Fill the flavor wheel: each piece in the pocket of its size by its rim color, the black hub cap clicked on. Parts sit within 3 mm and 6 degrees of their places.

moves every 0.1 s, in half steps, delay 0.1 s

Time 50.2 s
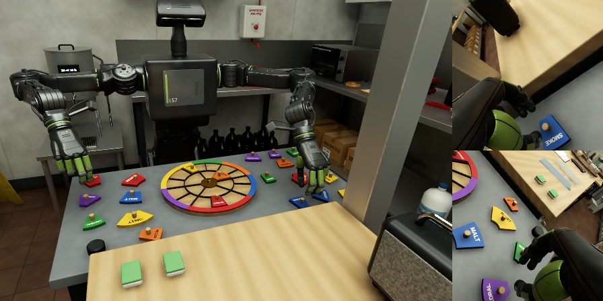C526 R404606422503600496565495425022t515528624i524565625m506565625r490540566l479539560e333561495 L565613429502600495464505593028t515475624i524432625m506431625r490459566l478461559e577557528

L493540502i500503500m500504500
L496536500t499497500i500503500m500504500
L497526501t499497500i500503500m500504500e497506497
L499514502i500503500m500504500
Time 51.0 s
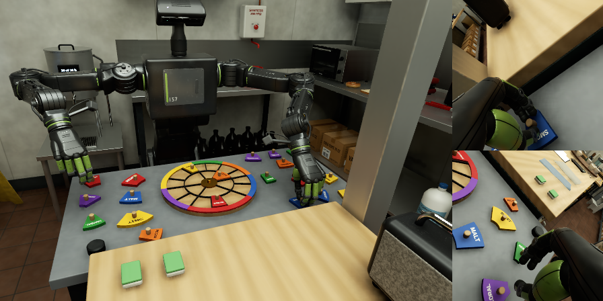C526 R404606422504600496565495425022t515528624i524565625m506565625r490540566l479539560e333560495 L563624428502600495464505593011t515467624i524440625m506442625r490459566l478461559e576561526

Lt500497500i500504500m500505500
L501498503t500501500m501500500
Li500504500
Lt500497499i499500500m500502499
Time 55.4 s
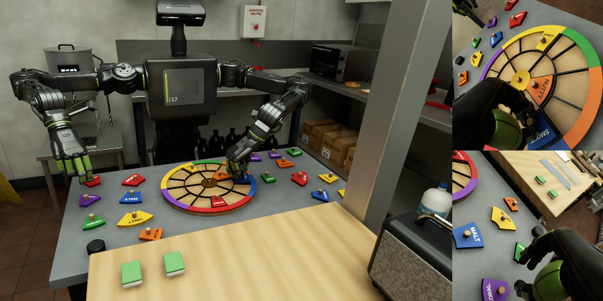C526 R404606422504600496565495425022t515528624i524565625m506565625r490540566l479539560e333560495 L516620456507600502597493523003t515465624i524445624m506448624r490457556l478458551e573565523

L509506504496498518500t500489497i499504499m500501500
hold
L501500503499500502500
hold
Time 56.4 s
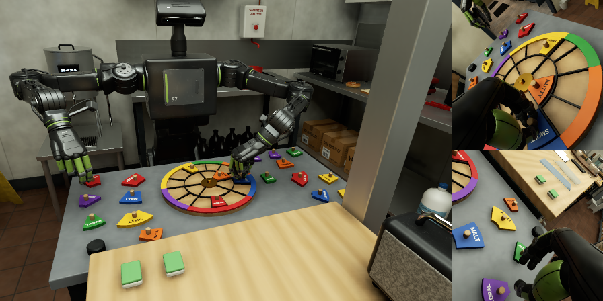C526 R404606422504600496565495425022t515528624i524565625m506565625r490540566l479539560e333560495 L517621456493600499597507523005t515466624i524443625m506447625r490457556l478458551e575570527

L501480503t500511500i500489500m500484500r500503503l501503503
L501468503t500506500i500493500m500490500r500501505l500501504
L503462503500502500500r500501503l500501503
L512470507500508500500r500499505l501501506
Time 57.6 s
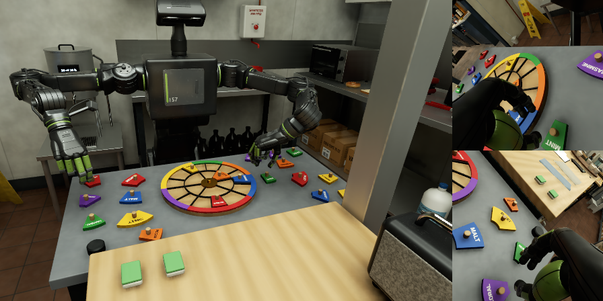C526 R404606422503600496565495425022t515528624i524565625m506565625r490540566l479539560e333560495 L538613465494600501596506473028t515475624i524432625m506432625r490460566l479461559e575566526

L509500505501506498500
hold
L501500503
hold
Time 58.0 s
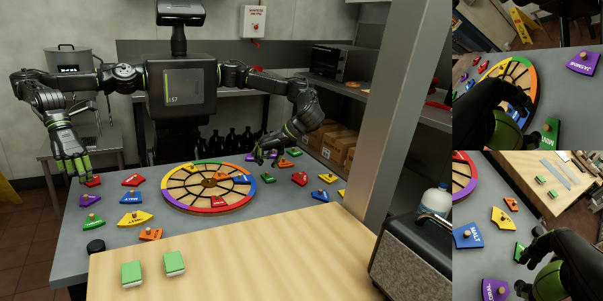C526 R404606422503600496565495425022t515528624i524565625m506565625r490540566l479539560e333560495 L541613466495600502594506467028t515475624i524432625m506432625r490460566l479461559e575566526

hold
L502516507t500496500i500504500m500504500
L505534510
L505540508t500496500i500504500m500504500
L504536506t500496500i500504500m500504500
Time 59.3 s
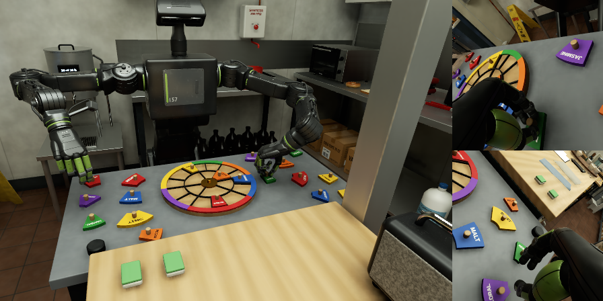C526 R404606422503600496565495425022t515528624i524565625m506565625r490540566l479539560e333560495 L541624467495600502594506467006t515465624i524444626m506444626r490460566l479461559e575571527

Lt500495499i499501499m500501499
Lt501491497i498503498m500503498r500500497l500499498
Lt501488496i499505498m500505497l501500497
Lr500500497
L500490504i499507498m499506497r500500497l501499497
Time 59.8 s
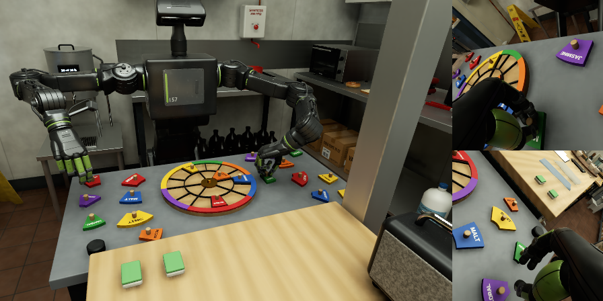C526 R404606422503600496565495425022t515528624i524565625m506565625r490540566l479539560e333560495 L541624467495600502594506467004t515463624i524444625m506444625r490460564l479461558e575571527

L500476504r500500497l500500497e503484499
L497464503498496499500
L492460504498488499500m500505498r500499497l500500498
L483460504500474500500
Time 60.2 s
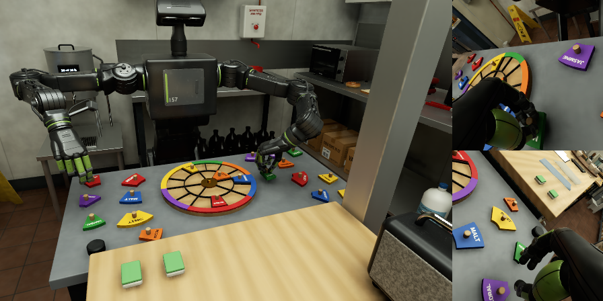C526 R404606422503600496565495425022t515528624i524565625m506565625r490540566l479539560e333560495 L541619467495600502595505468003t515463624i524445626m506445625r490460560l479461554e576568528

L474460507500458500500
L464470510500446500500r500499498l500499498
L460484510500440500500e525488554
L458496510499438502500e520488548
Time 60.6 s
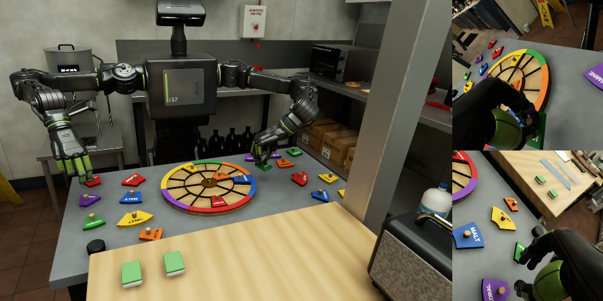C526 R404606422504600496565495425022t515528624i524565625m506565625r490540566l479539560e333560495 L535612468495600500600505497003t515463624i524445626m506445625r490459558l479460553e580566535

L458498510499436502500r500499499l500499499
L458500510500436500500
L460500510500436500500
L460498510500436500500
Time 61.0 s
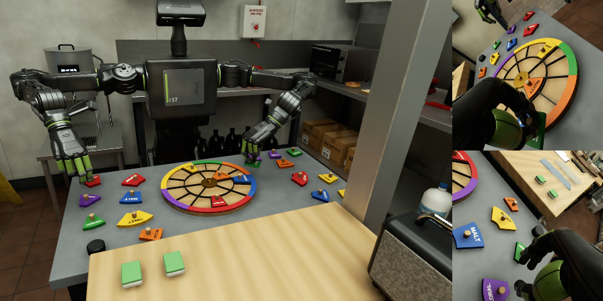C526 R404606422503600496565495425022t515528624i524565625m506565625r490540566l479539560e333560495 L525612470496600498588504548003t515463624i524445626m506445625r490458557l478459551e584562547

L458498510500438500500
L458498510500440500500
Re500498500 L458498510499440502500e494510483
L460498510500438500500
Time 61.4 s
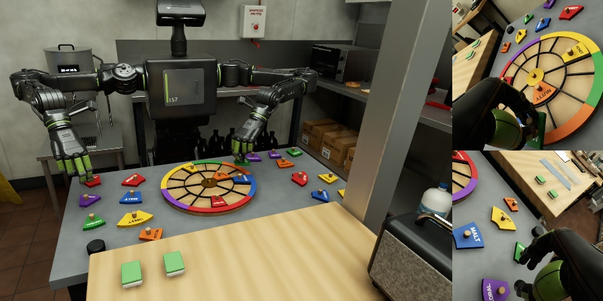C526 R404606422503600496565495425022t515528624i524565625m506565625r490540566l479539560e333560495 L516612472498600496557504582003t515463624i524445626m506445625r490458556l478459551e584561546

L459498508500436500500
L459496506498434499500
L459496508498434499500
L457496507497436501500
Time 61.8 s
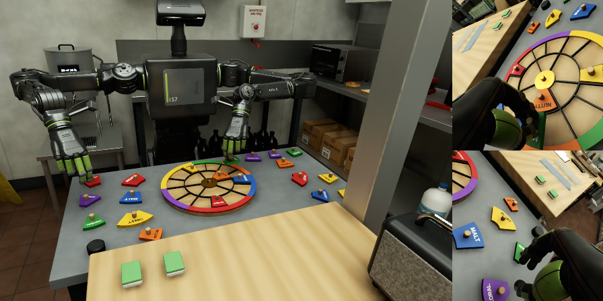C526 R404606422503600496565495425022t515528624i524565625m506565625r490540566l479539560e333560495 L507611473500600495513505599003t515463624i524445626m506445625r490458556l478459551e578564531

L457498507500436500500e431500393
L459498508500436500500e416494394
L458498510501436498500e406480398
L458500510501436498500e398458406
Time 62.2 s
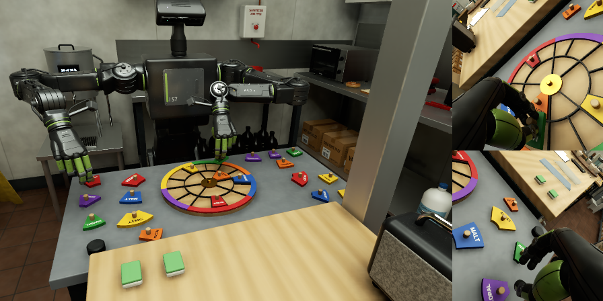C526 R404606421503600496565495425022t515528624i524565625m506565625r490540566l479539560e333560495 L497611474501600495466505594003t515463624i524445626m506445625r490458556l478459551e561563509

Re500506500 L460498509501436498500e397446423
L462498511500436500500e401448439
L462496509500440500500e406450454
L467500507502448501500e418452469
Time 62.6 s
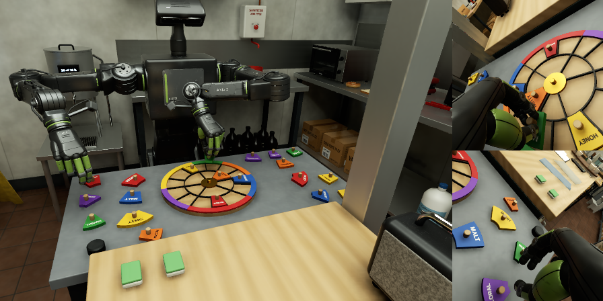C526 R404605421504600496565495424022t515528624i524565625m506565625r490540566l479539560e333560495 L488611476504600496427505568003t515463624i524445626m506445625r490458556l478459551e540552495

L479506505510464502500e448464485
L489510502517478506500e476476495
L498516499519490507500t500490497m500504499r499499499l500499500e496482500
L503520499517498506500e499486502
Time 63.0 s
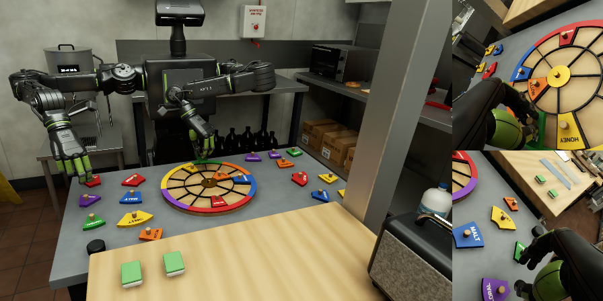C526 R404606422504600496565495424022t515528624i524565625m506565625r490540566l479539560e333560495 L483613477502600506413499549003t515463624i524445626m506445625r490458556l478459551e533546493

L502516501513502505500e499488502
L502510501e496492500
L501504503502500501500e498498499
L501500503e498500499
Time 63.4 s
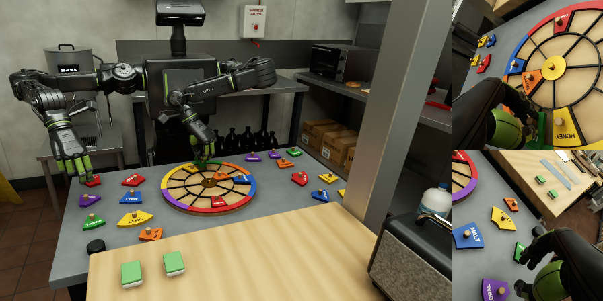C526 R404606422504600496565495425022t515528624i524565625m506565625r490540566l479539560e333560495 L483617477499599514413493549003t515463624i524445626m506445626r490457556l478458551e533544494

hold
hold
L498502499498498499500
L494506498499496497500
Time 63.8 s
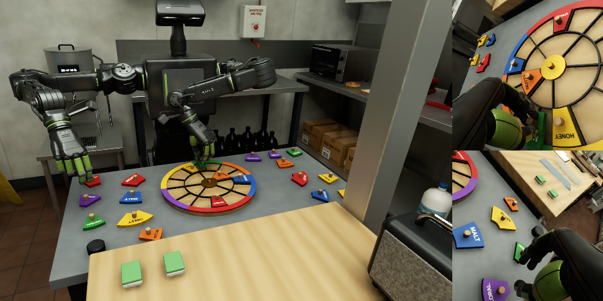C526 R404606422503600496565495424022t515528624i524565625m506565625r490540566l479539560e333560495 L483617477499599514413492548003t515463624i524445626m506445626r490457556l478458551e533544494

L496510500
L499510502
L503506497
L505500493500498500500i498507497m500504498
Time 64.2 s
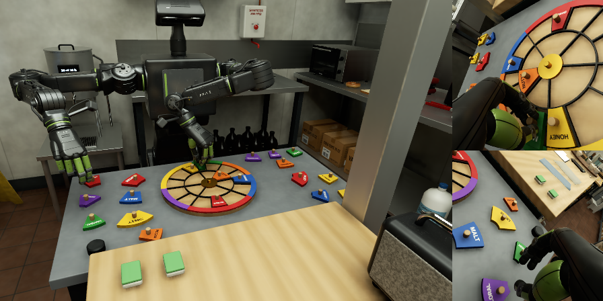C526 R404606421504600496565495424022t515528624i524565625m506565625r490540566l479539560e333560495 L482619476500599514412494547003t515463624i524445626m506445626r490457556l478458551e531546493

L505498493
L504500495498500499500
L502502501487500495500
L499506508475500493500e481512493
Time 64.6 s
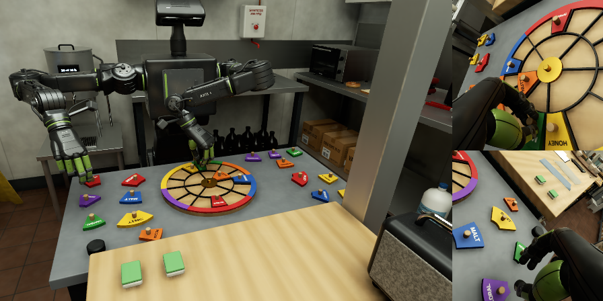C526 R404606422504600496565495425022t515528624i524565625m506565625r490540566l479539560e333560495 L483620474501599510411496546003t514464624i524446625m506446625r490457556l478458551e530546492

L498506510475502493500e486520492
L499506508482500496500e489520494
Le491514496
hold
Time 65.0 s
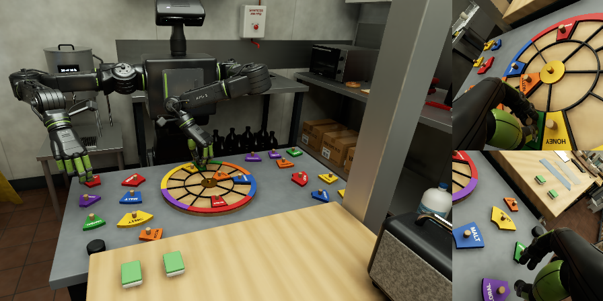C526 R404606422503600496565495425022t515528624i524565625m506565625r490540566l479539560e333560495 L483621475505600497411506546003t514464624i524446625m506446625r490457556l478458551e528549491

hold
hold
R499512504503500503500
R495528509508500507500
R491540514
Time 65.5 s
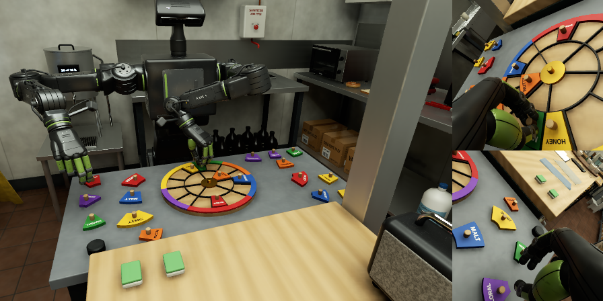C526 R403608422502600498565497424022t515528624i524565625m506565625r490540566l479539560e334561494 L483621475505600497411506546003t514464624i524446625m506446625r490457556l478458551e528550491

R488548515
R489548513
R491544512
R495534507 Lt502489496i498505498
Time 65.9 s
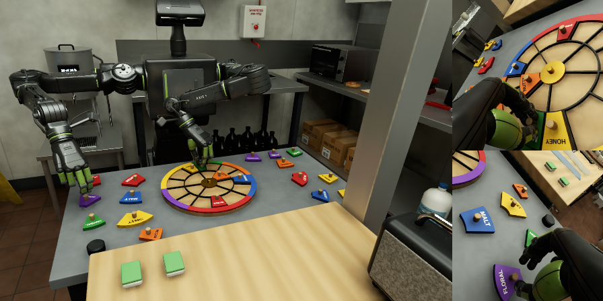C526 R401618425500600500566500424022t515528624i524565625m506565625r490540566l479539560e333560496 L483621475505600497411506546003t514464624i524446625m506446625r490457556l478458551e528550491

R500524504
R504516501
R502510501
hold
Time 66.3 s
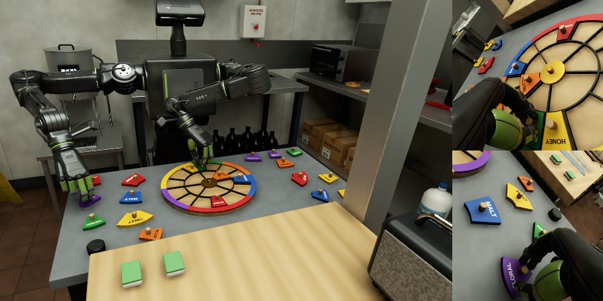C526 R400624425500600500566500425022t515528624i524565625m506565625r490540566l479539560e333561496 L483621475505600497411506546003t514464624i523446625m506446625r490457556l478458551e528550491

hold
R501498503
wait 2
R502500501
R502502501
R501504503
R501506503t500503500m500499500
Rt500507499i500498500m500497499r500500498l500500498
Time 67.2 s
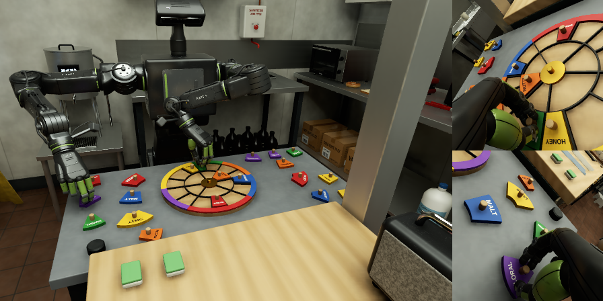C526 R400624425500600500566500424022t515528624i524565625m506565625r490540566l479539560e333561496 L483621475505600497411506546003t514464624i523446625m506446625r490457556l478458551e528550491

Rt501511497i499495499m500495498r500500497l501500497
hold
Rt500496501i500502500m500503501r500500502l500500502
Rt499496503i501503501m500499502 Lt501492498i499504499m500503499
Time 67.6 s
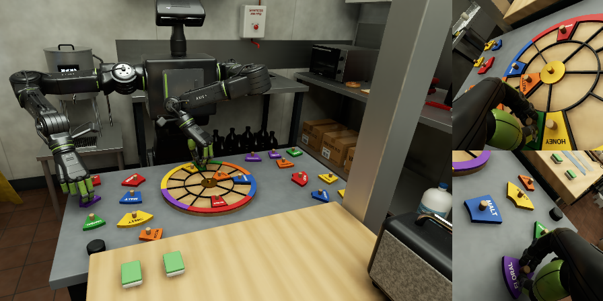C526 R401624425501600500566499425009t516537622i523562624m506561623r490540563l479539557e333561496 L483621475505600497411506546003t514464624i523446625m506446625r490457556l478458551e528550491

R499494504t499492502l500500502 L501500503t500497500i500501500m500501500e496510499
R499488502i500503501 Lt500501500i500499500m500499500e503516499
R503488497495500496500m500495500 L502498501500500500500t500503500i500497500m500497500
R504494495491500495500i500501500m500495500 L501496503t500505500i500495500m500495500
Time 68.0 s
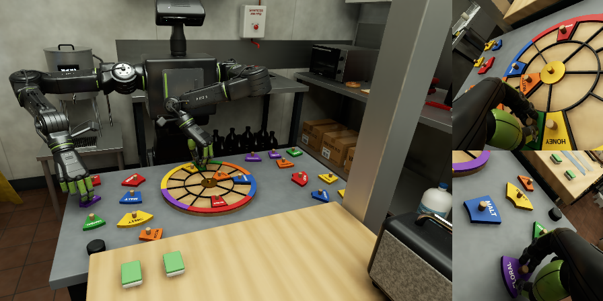C526 R400623425501600500566499425018t515529624i524565625m506560625r490540566l479539560e333561496 L483621475505600497411506546006t514465624i524444625m506445625r490457556l478458551e529551491

R503500497493500495500m500495500 L501488503t501511500i501487500m500486500r500502504l501502503
R504506501m500495500 L501480503i500489500m500488500r500501503l501503505
Rm500495500 L501470503t501505500i500493500m500492500r500502507l501503505
R501496503t500502500i500499500m500499499 L501464503r500500504l500501505e494466504
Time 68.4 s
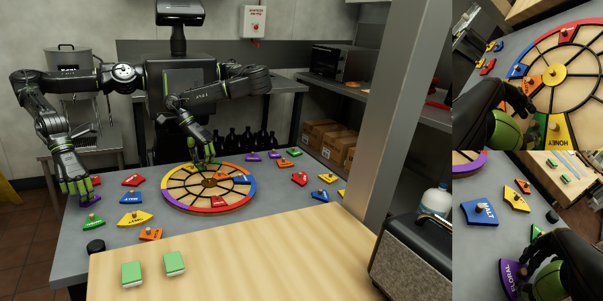C526 R401624424504600496566494425016t515528624i524566625m506554625r490540566l479539560e333560497 L483618475505600497411506546028t515475624i524433625m506432625r490458559l478460554e529550492

R501484503t501507499i499496499m500499498r500500498l500500499 L511472500t500499500r500500504e502460507
R501470503t501511498i499494499m500497498r500500497l501500497 L521484495500502500500r500500502l500499503e511464511
R511460504500494500500t501510498i499494499r500500497 L542492490r500500502l501500502e528466517
R523456507500482500500t499500502i501498501m500499502r500500501l500500501 L559496484500504500500e545474523
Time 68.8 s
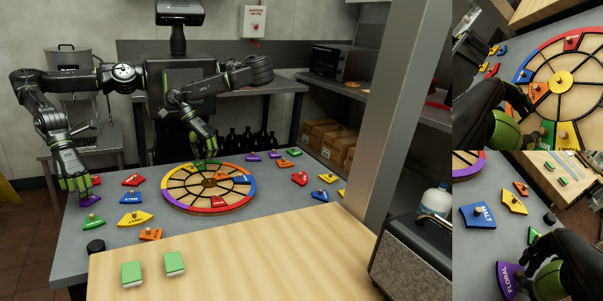C526 R401620424504600496566495425005t516536623i523562625m506551624r490540564l479539558e332560497 L486613474506600497412506547028t515475624i524432625m506431625r490459564l478461559e531543493

R541456511500466500500t499498502i501498501 L570498479500504500500r500500502
R556462515500452500500t499499502i501498501 L572498478500504500500r500501501
R566476516500444500500t500504500i500495500 L573498476500504500500
R570490518500440500500t500505500i500494500 L572500478500504500500
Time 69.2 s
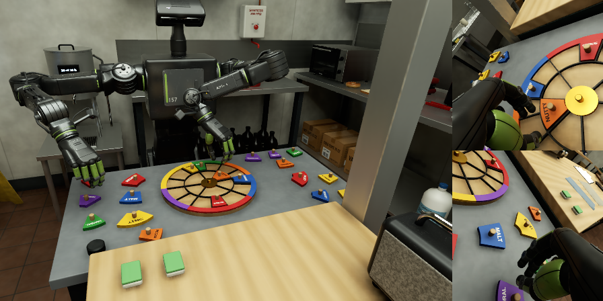C526 R411612426505600497584495446003t515536625i524559626m506551626r490540566l479539559e334562493 L501613469505600497413506549028t515475624i524432625m506431625r490459566l479461560e543539499

R570496518498438499500t500506500i500494500 L574498479500504500500
R570496518498438499500i500494500 L574498479498504499500
R570498520500440500500t500504499i499497499m500498499 L574498479498504499500e547494539
R570498518500440500500t501508497i499496498m500495497r500500498l500501498 L572498478500504500500e549506540
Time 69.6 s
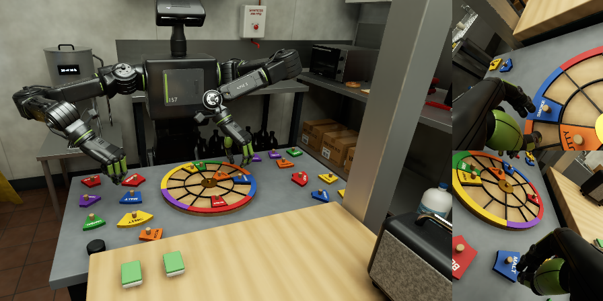C526 R426612429505600500599495490000t515541625i524552626m506551626r490540566l479539559e343571481 L517613464505600497415506552028t515475624i524432625m506431625r490460566l479461560e556539508

R570496518498438499500t501510496i499496498r500500497l501500497 L572496478500504500500e548512542
R572498519498438499500t500504499i500499500m500498499l501501497 L574500479499504502500e540508541
R572498519500440500500t500503499i499499500r500500497l501501498 L572498478497504501500
R570496518500440500500r500500497l500501498 L572496478498504499500
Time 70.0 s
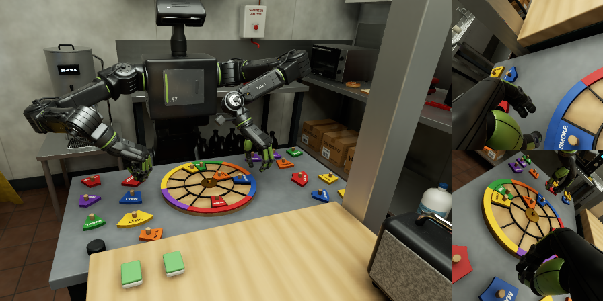C526 R442612433505600502593494536000t515543624i524552626m506551625r490540563l479540556e359578467 L533613459505600497417505555028t515475624i524432625m506431625r490460566l479461560e566540517

R570496520500440500500i499498499r500501498 L572498478500506500500
R570498520497440501500 L575498477
R570498518497440501500 L574498479500504500500
R570498518500440500500e612486469 L572498478498504499500e516504525
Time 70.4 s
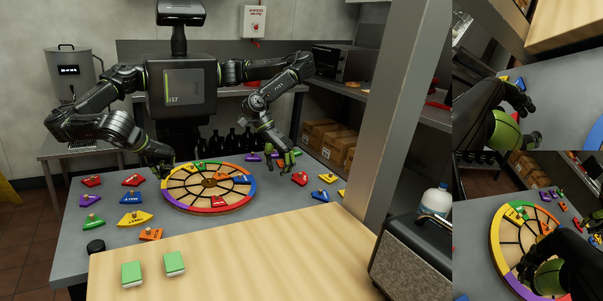C526 R459612437503600504563495577000t515542624i523552625m506551625r490541561l479540555e386580455 L551613452504600498419505558028t515475624i524432625m506431625r490460566l479461560e574542526

R570496518500440500500 L570498477498504499500e515504523
R568496517498440499500e614472485 L570496477500504500500e512506519
R566498518500442500500e610460492 L570498477500504500500e510508514
R560498516499448502500e601452498 L570498477498504499500e509508510
